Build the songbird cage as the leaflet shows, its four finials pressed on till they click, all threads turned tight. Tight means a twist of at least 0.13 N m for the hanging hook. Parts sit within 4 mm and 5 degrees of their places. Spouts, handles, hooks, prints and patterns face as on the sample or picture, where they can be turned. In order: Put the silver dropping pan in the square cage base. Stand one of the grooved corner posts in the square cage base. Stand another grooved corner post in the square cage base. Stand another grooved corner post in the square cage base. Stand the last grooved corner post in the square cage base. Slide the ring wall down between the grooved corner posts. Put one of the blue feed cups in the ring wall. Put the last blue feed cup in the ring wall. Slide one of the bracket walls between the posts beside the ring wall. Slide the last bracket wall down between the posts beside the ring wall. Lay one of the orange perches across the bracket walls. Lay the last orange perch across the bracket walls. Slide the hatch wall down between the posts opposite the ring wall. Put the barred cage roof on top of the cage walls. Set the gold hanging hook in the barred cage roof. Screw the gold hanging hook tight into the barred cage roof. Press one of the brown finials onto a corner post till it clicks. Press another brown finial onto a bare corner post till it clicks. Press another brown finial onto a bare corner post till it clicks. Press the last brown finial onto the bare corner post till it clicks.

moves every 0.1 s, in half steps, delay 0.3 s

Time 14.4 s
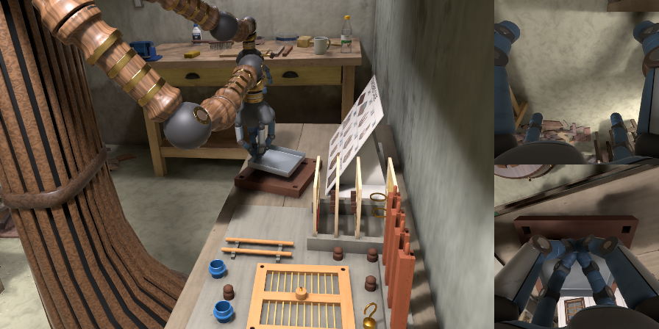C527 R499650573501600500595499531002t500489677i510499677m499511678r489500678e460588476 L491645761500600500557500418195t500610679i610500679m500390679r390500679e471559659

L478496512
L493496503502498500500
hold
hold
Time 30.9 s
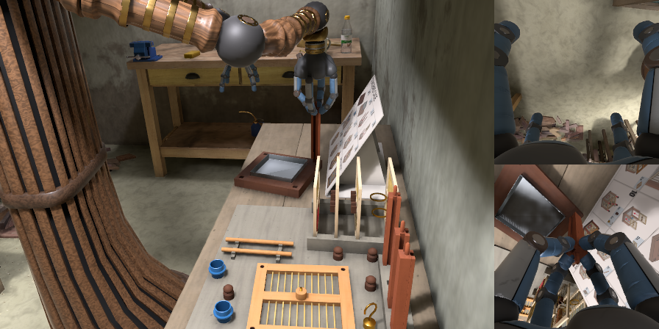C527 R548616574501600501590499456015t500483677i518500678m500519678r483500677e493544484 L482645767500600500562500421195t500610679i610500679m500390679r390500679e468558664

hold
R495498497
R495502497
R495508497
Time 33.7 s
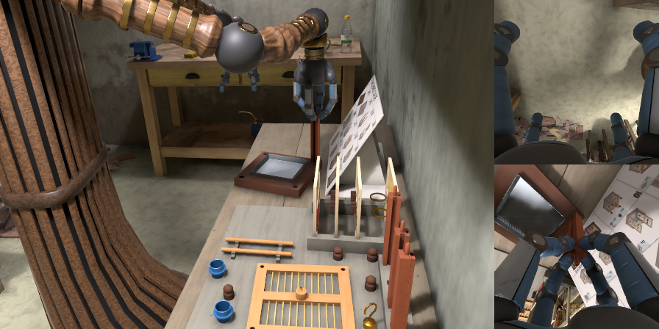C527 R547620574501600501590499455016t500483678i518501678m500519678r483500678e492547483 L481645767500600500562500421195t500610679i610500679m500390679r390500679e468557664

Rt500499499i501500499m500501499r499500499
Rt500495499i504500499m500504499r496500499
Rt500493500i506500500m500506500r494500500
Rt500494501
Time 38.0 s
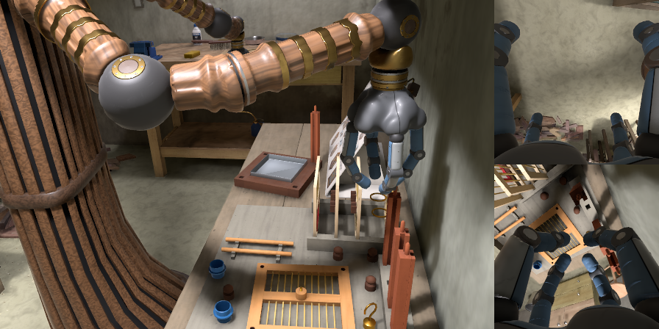C527 R557601421499600501501501400034t500473679i527500678m500526679r473500679e456544397 L481645767500600500562500421195t500610679i610500679m500390679r390500679e467557665

R503500408500518498500
R500510435500512500500
R500522465498506500500
R500518488498502498500
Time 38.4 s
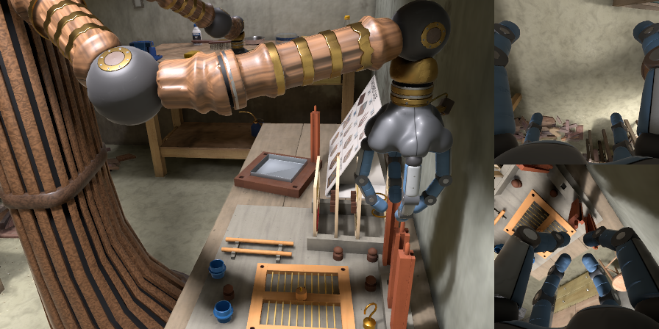C527 R559601399499600501485501401034t500473679i527500678m500526679r473500679e455539395 L481645767500600500562500421195t500610679i610500679m500390679r390500679e467557665

hold
hold
hold
R496518501
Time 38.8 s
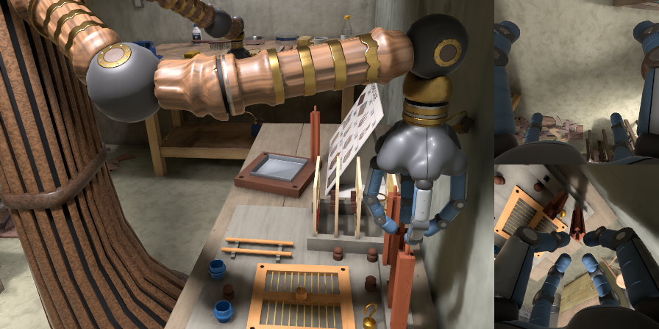C527 R559605392500600501481501402034t500473679i527500678m500526679r473500679e455540395 L482645767500600500562500421195t500610679i610500679m500390679r390500679e467557665

R498536500
R498548500
R498550498
R496544499e506512511
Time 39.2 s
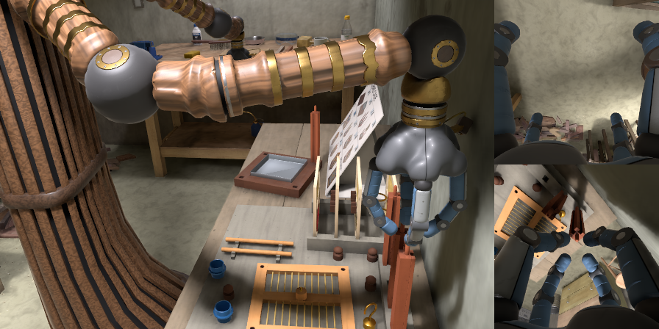C527 R559608392500600501481501402034t500473679i527500678m500526679r473500679e454542396 L481645767500600500562500421195t500610679i610500679m500390679r390500679e467557665

R496532501
R498514498498500498500
R498504498
hold
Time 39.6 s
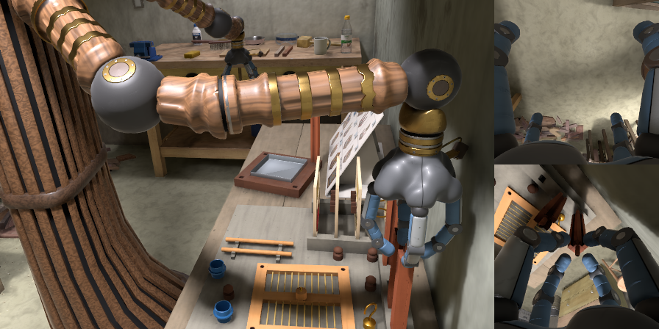C527 R559617392499600501481501402034t500473679i527500678m500526679r473500679e454545398 L481645767500600500562500421195t500610679i610500679m500390679r390500679e467557665

hold
Rt500504500i496500500m500495500r505500500
hold
Rt500504500i496500500m500495500r506500500
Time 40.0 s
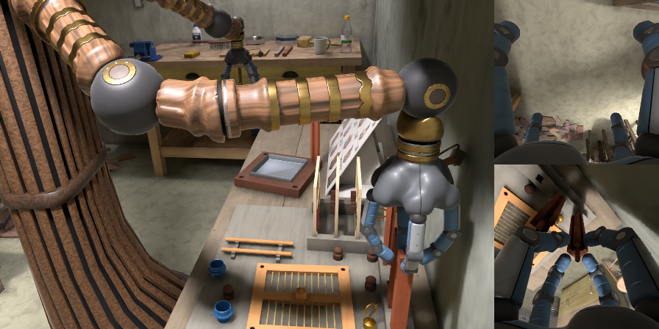C527 R559619392500600500481500402034t500473679i527500678m500526679r473500679e454546398 L481645767500600500562500421195t500610679i610500679m500390679r390500679e467557665

Rt500504500i495500500m500495500r506500500
Rt500504500m500495500r506500500
Rt500504500i495500500m500494499r506500499
Rt500505497i492500496m500491495r509500495
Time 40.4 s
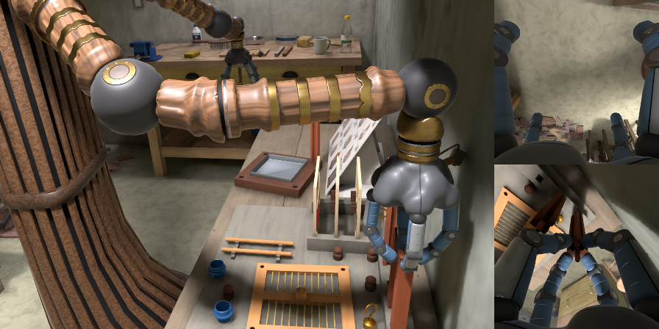C527 R559619392500600500481500402023t500478679i522500679m500521679r479500679e454546398 L481645767500600500562500421195t500610679i610500679m500390679r390500679e467557665

Rt500516490i475500484m500474483r526500483
Rt500527481i461500470m500461469r540500469
Rt500529480i459501467m500458466r543500465
Ri460502468
Ri460502469
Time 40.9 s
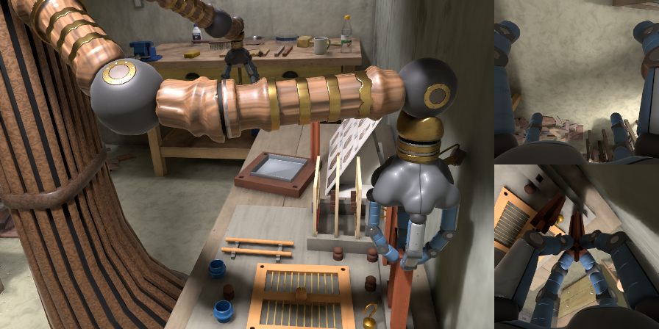C527 R559619392500600500481500402016t500481677i519499678m500517678r483500678e454546398 L481645767500600500562500421195t500610679i610500679m500390679r390500679e467557665

hold
Ri460503469
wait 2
R498488500
R496470499
R496450499
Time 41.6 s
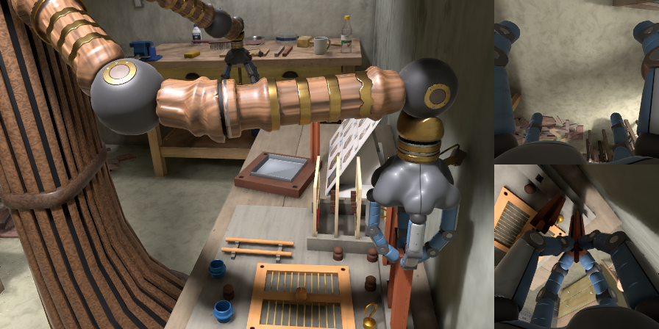C527 R559619392500600500481500402016t500482677i518499677m500517678r483500678e454546398 L481645767500600500562500421195t500610679i610500679m500390679r390500679e467557665

R494432501
R482426512500496500500i461504469m499459467r542499466e497474482
R458434528500490502500e477486476
R437456546502484502500e459508477
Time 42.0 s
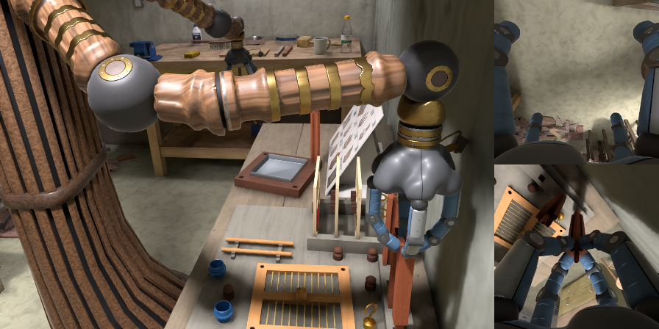C527 R558607393500600499481500402016t500482677i518499677m500517678r483500678e454543396 L481645767500600500562500421195t500610679i610500679m500390679r390500679e467557665

R424482563502480502500e450528483
R420498570500478502500e450530485
R423502576500478502500e455508478
R428502581502476502500e464480470
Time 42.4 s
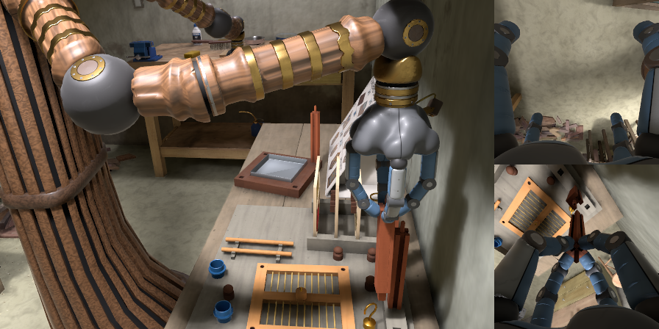C527 R547599402501600499491499400016t500482677i518499677m500517678r483500678e444544390 L481645767500600500562500421195t500610679i610500679m500390679r390500679e467557665

R430504584502474502500i461505470r543498465e473476475
R431506586503474504500e482496489
R435506589503474504500e490490492
R442506592502474502500e502478491
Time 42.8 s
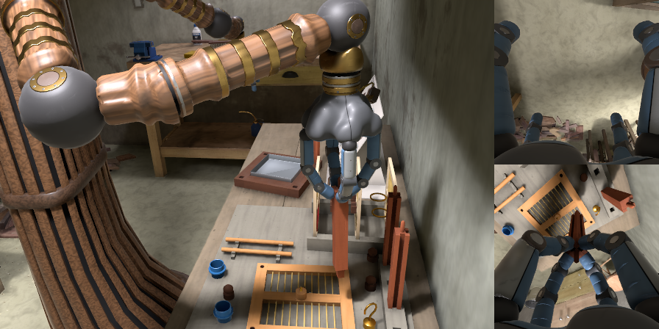C527 R532599419501600498509498400016t500482677i518499677m500517678r483500678e434543384 L481645767500600500562500421195t500610679i610500679m500390679r390500679e467557665

R448504593502474502500e513488502
R453506598503474504500e525506514
R460506601502472502500e535512522
R469506604502472502500e544510526
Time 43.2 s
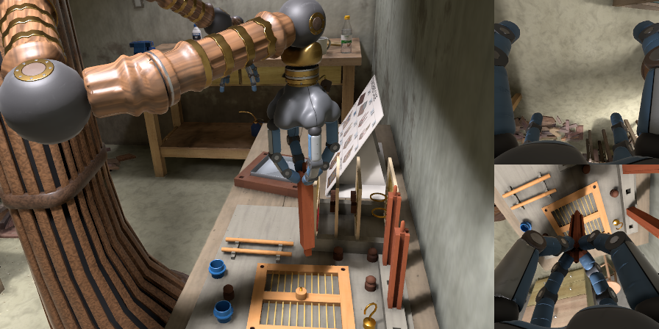C527 R519600439501600499529498404016t500482677i518499677m500517678r483500678e432541382 L481645767500600500562500421195t500610679i610500679m500390679r390500679e467557665

R475502604502474502500e555508534
R481504605500474502500i461506470e562508539
R489504604500472500500e568508546
R495502605502472500500e571506552
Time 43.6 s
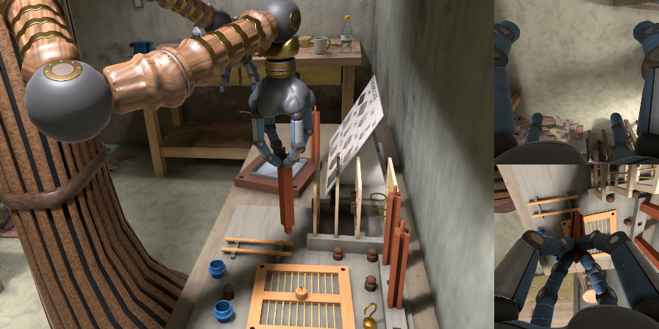C527 R512601462500600499547499412016t500482677i518499677m500517678r483500678e441543387 L481645767500600500562500421195t500610679i610500679m500390679r390500679e467557665

R502504606502474500500e574504559
R507504604502476500500e577500565
R513502603502476500500e576498571
R519502602502476500500e576496579
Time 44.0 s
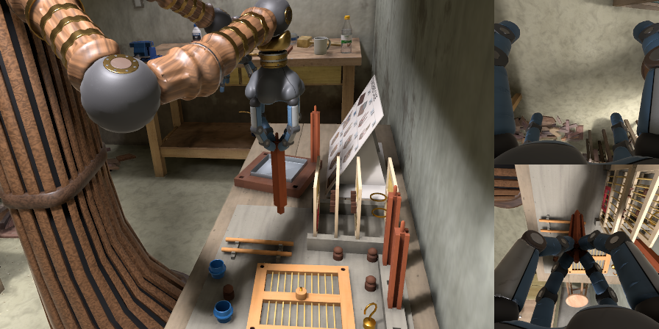C527 R512603488500600499566499425016t500482677i518500677m500518678r483500678e456544398 L481645767500600500562500421195t500610679i610500679m500390679r390500679e467557665

R525502601502476500500e572494582
R529504598502476500500e567492585
R533502598502476500500i461507470m499458466e563490588
R533506591502478498500e555490585
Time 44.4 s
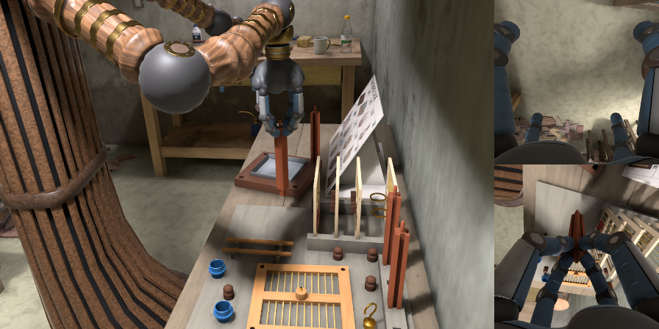C527 R516603508500600499577500437016t500482677i518500677m500518678r483500678e473543415 L481645767500600500562500421195t500610679i610500679m500390679r390500679e467557665

R534514581502482498500e543496579
R525522558502486498500e528502562
R511532528e510510533
R501528506502498498500
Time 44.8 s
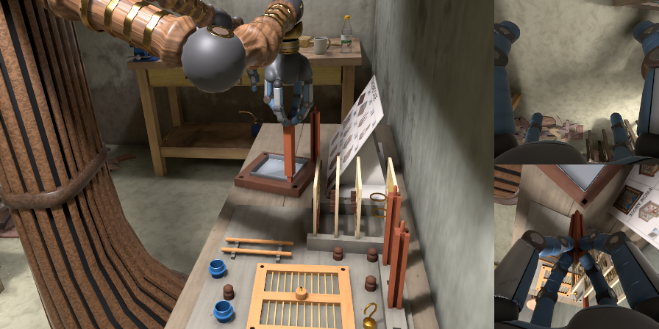C527 R524606529499600499587500450016t500482677i518500677m500518678r483500678e485541433 L481645767500600500562500421195t500610679i610500679m500390679r390500679e468557664

hold
hold
hold
hold
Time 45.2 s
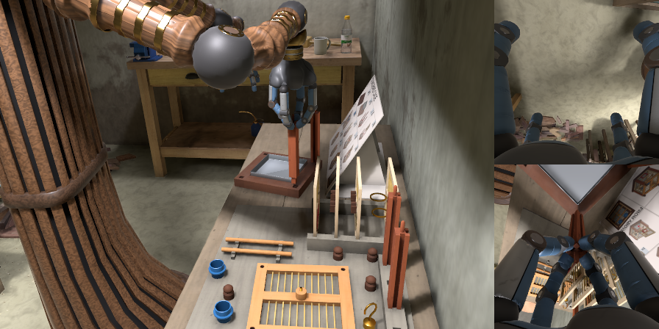C527 R526611533500600499588500453016t500482677i518500677m499518678r483500678e486542437 L481645767500600500562500421195t500610679i610500679m500390679r390500679e468557664

R500502498
R500506498t499527481i462508471m500458466r544498464
R498508498500498502500
R498508498
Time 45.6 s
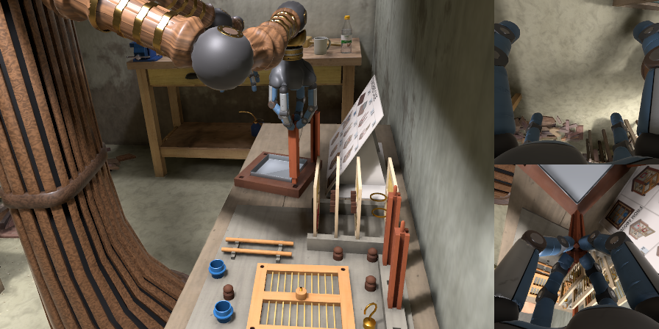C527 R526611533500600499588499453016t500482677i518500677m499518678r483500678e486543437 L481645767500600500562500421195t500610679i610500679m500390679r390500679e467557664

R498510498500500500500
R497510496
R495510497
R495514497
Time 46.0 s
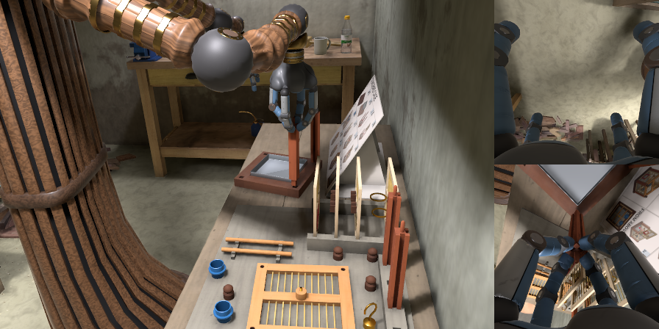C527 R526613533499600499589500454015t500482677i518500677m500518678r483500678e485544437 L481645767500600500562500421195t500610679i610500679m500390679r390500679e468557664

R498518498t499526482r543498464
R498522498t500527481i460500469r542500466
R496528499
R495532497
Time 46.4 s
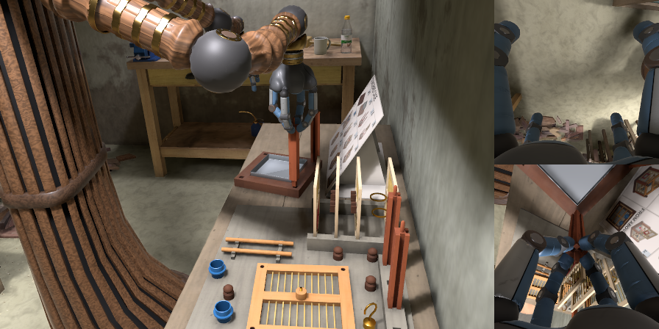C527 R526614533500600499589500454015t500483677i518500677m500518678r483500678e485544437 L481645767500600500562500421195t500610679i610500679m500390679r390500679e467557664

R495536497
R495538497
R495540497
R497538496
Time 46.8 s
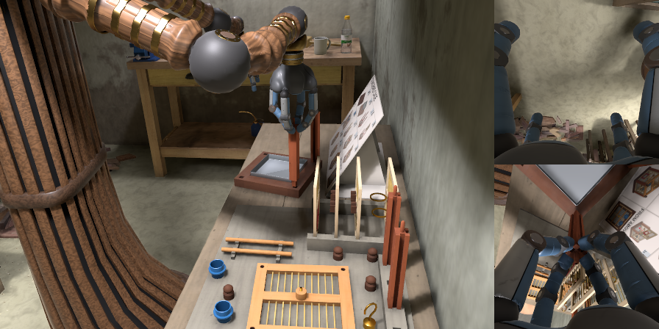C527 R526614533500600499589500453015t500482677i517499676m499517677r482500678e485545438 L481645767500600500562500421195t500610679i610500679m500390679r390500679e467557665

R495534495
R498498498500500500500
R497498496
R498502498 L500498498
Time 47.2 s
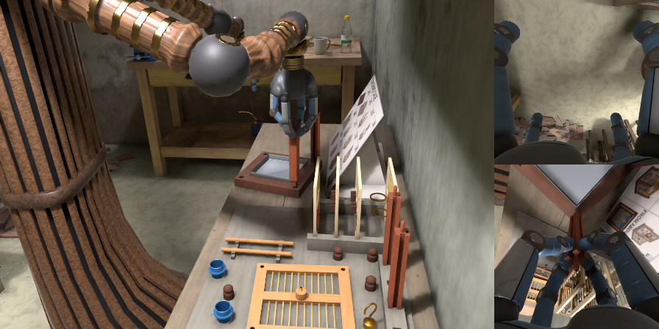C527 R526617533500600500589500454015t500482677i517499676m499517677r482501678e484546438 L481645767500600500562500421195t500610679i610500679m500390679r390500679e467557664

hold
hold
hold
hold
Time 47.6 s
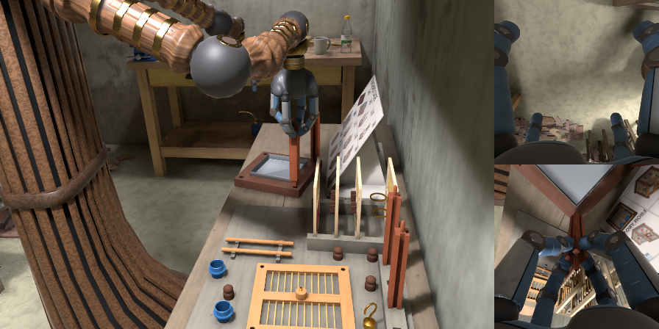C527 R527617533500600500588500453015t500482677i517499676m499517677r482501678e484546438 L482645767500600500562500421195t500610679i610500679m500390679r390500679e468557664

R495504495498500500500
R495508495
R495512495
R495516495
R495520497
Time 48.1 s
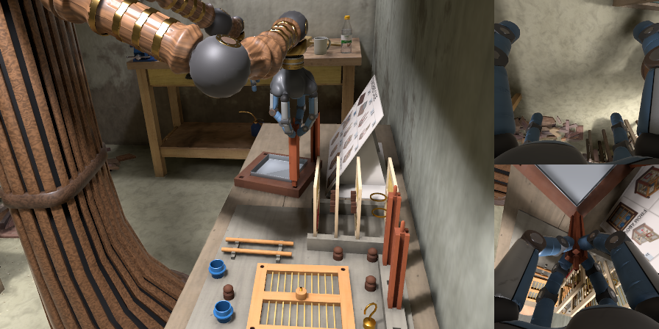C527 R526617533500600499588500453015t500482677i517499676m499517677r482501678e484546438 L481645767500600500562500421195t500610679i610500679m500390679r390500679e467557664

R495524497
R495528497
R495532497
R493536497
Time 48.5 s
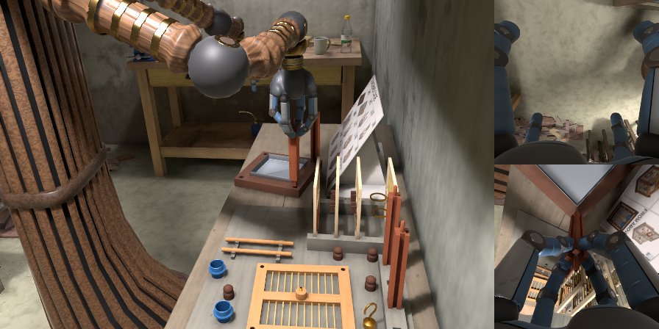C527 R526617533500600499588499453015t500482677i517499676m499517677r482501678e484547438 L481645767500600500562500421195t500610679i610500679m500390679r390500679e467557665

R493540497
R495542497498500502500
R495536497
R493534497
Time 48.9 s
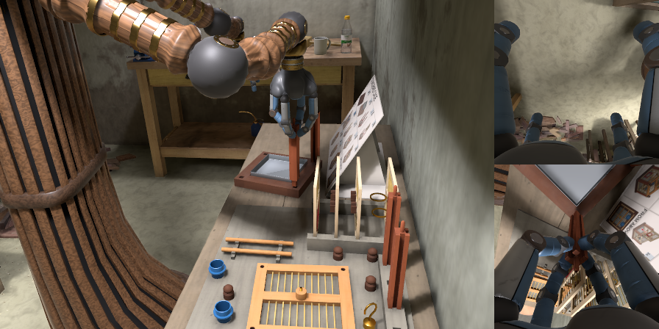C527 R526619533500600499588499453015t500482677i517499676m500517677r483502678e484548438 L481645767500600500562500421195t500610679i610500679m500390679r390500679e467557665

R493538497
R500498498500500500500
hold
R500496498
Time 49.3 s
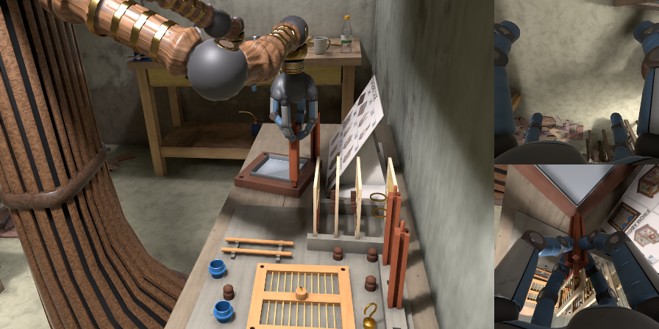C527 R526621533500600499588500453015t500482677i517499676m500517677r483502678e483548439 L481645767500600500562500421195t500610679i610500679m500390679r390500679e467557665

hold
hold
hold
R498492498498504498500
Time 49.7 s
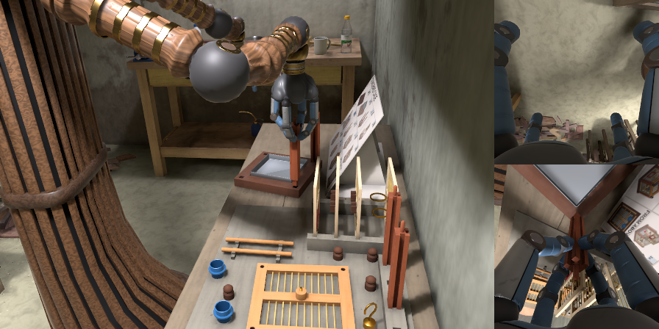C527 R527620533500600499588500453015t500482677i518498677m500517678r483502678e483549438 L482645767500600500562500421195t500610679i610500679m500390679r390500679e468557664

R498486498496508499500
R498488498496508499500
hold
R497500496500500500500
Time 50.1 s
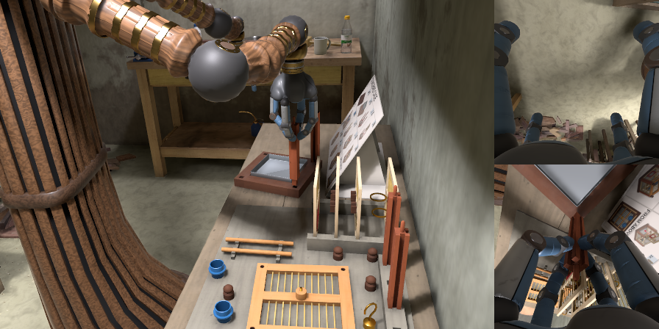C527 R526619533500600498587499451015t500482677i518498677m500517678r483502678e484548439 L481645767500600500562500421195t500610679i610500679m500390679r390500679e467557665

hold
hold
R498498498
hold
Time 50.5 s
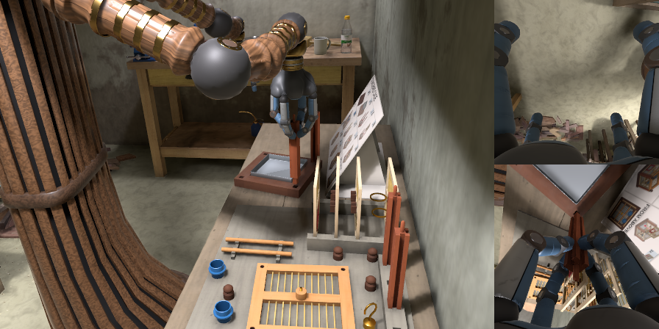C527 R526618533500600496586498449015t500482677i518498677m500517678r483502678e484548439 L481645767500600500562500421195t500610679i610500679m500390679r390500679e467557664

R498500500
R496504501
R496508499
R498510498
R498510498
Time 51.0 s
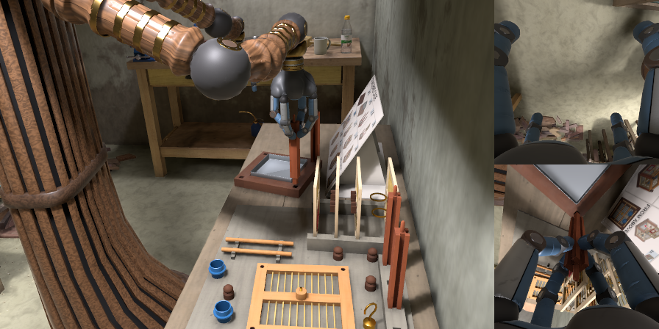C527 R526619533500600496586498450015t500482677i518498677m500517678r483502678e484548440 L482645767500600500562500421195t500610679i610500679m500390679r390500679e467557664

R498508498e503498506
R498508498e503498506
R498508498e501502506
R498510498e499506506
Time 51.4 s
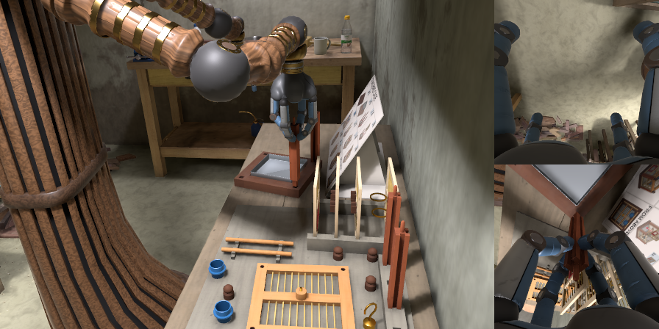C527 R526621533500600496586498450015t500482677i518498677m500517678r483502678e484549440 L482645767500600500562500421195t500610679i610500679m500390679r390500679e467557664

R498514498e499506506
R498498498
hold
hold
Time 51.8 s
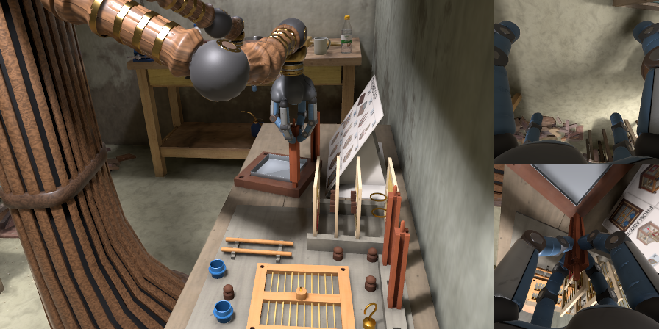C527 R526621533501600496586498449015t500482677i518498677m500517677r483502678e484549440 L481645767500600500562500421195t500610679i610500679m500390679r390500679e467557665

hold
hold
hold
R498500498
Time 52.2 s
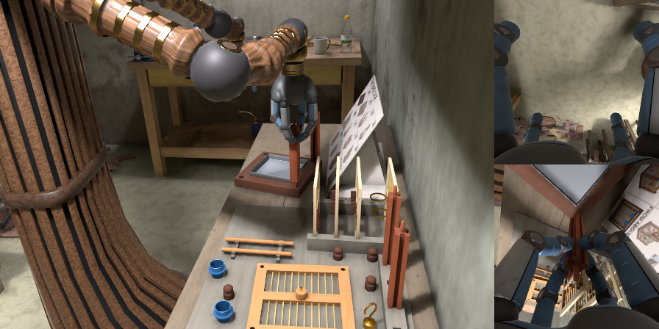C527 R527621533500600496586498449015t500482677i518498677m500517678r483502678e484549440 L482645767500600500562500421195t500610679i610500679m500390679r390500679e467557664

R498504498
R498508498i460502469m499459468
R498512498
R498518498
R497522496
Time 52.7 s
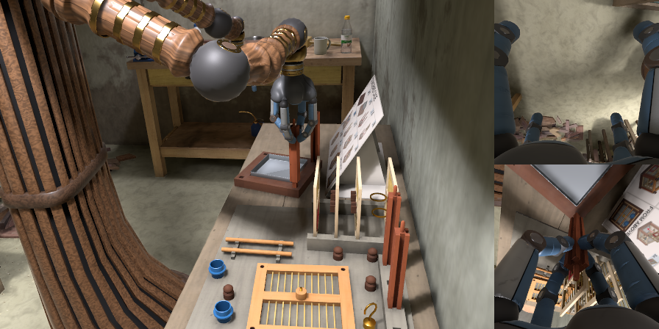C527 R526621533500600496586498449015t500482677i518498677m500517677r483502678e484549440 L481645767500600500562500421195t500610679i610500679m500390679r390500679e467557665

R497526496
R497528496
R497530496
R497532496
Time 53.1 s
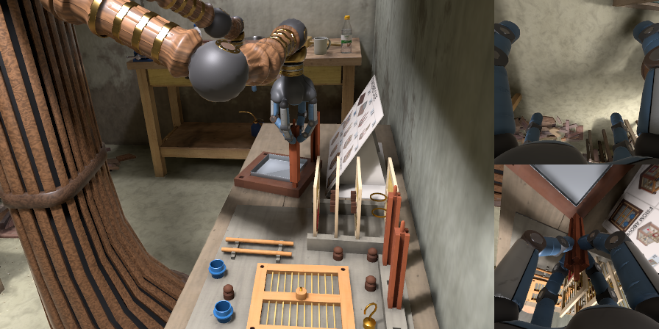C527 R526622533501600496586498450015t500482677i518498677m500517677r483502678e483549440 L481645767500600500562500421195t500610679i610500679m500390679r390500679e467557665

R495532497
R495532497
R495534497
R495534497
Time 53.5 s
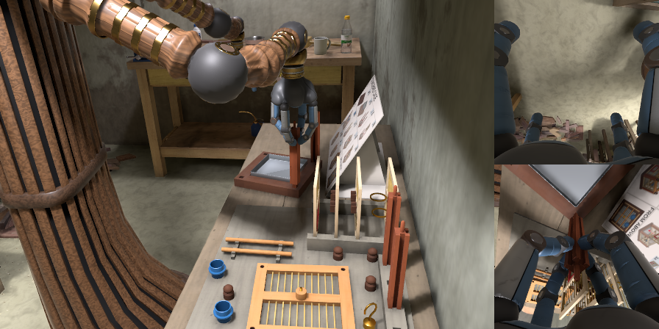C527 R527624533501600497586498449015t500482677i518498677m500517677r483502678e483550441 L481645767500600500562500421195t500610679i610500679m500390679r390500679e467557665

R495534497
R495532497
R495534497
R495536497
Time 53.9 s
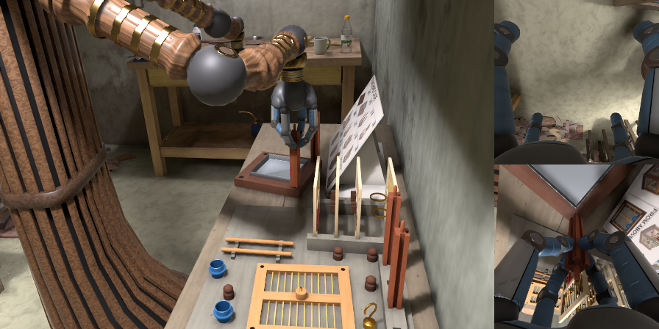C527 R527627533501600496586498449015t500482677i518498677m500517677r483502678e483552441 L481645767500600500562500421195t500610679i610500679m500390679r390500679e467557665

R500500498500500500500
R498498498
Ri461502469m500459467
hold
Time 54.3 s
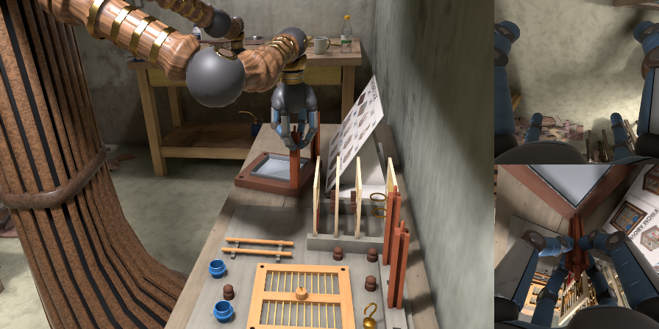C527 R527627533501600497586498450015t500482677i518498676m500517678r483502678e482552441 L481645767500600500562500421195t500610679i610500679m500390679r390500679e467557665

hold
hold
R493500495t500524485i465502475m499463473r537498473
R493500495t500510494i484501491m500483490r517499490
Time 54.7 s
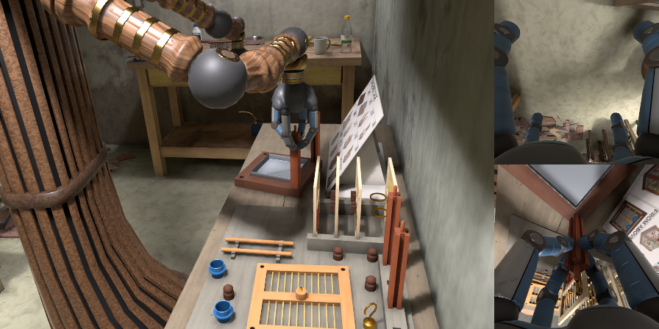C527 R527627533501600497586498450015t500482677i518498677m501517678r483502678e482552441 L482645767500600500562500421195t500610679i610500679m500390679r390500679e468557664

Rt500499500i500500501m500500501r501500500
Ri501500500m500501500r499500500
R497502496t500499499i501500499m500501499r499500499
R497498496t500499499i501500499m500501499r499500499
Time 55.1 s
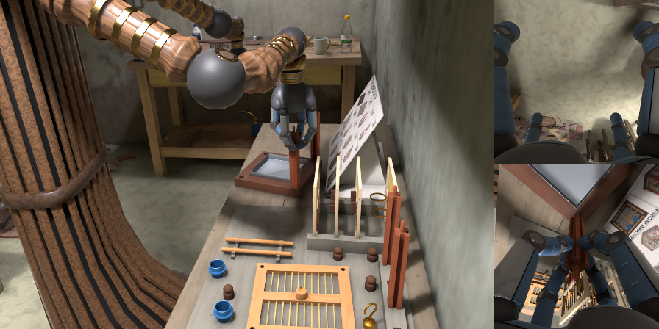C527 R526627533501600497586498450018t500481677i519498677m501518678r482502678e482552440 L481645767500600500562500421195t500610679i610500679m500390679r390500679e467557665

R497478496t500497499i502500499m500503499r497500499
R500454498t500497500i502500499r497500500
R500426498e520464500
R501412496t500501500e522456498
